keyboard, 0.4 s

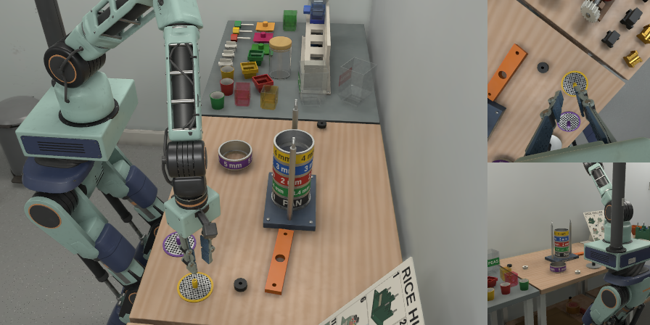R -115 849 705, 0 100 0, -73 0 -69, 30. Base. Camera 934, -1 64 77, 100 2 0

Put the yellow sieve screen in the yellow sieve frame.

> a13 f22 s10
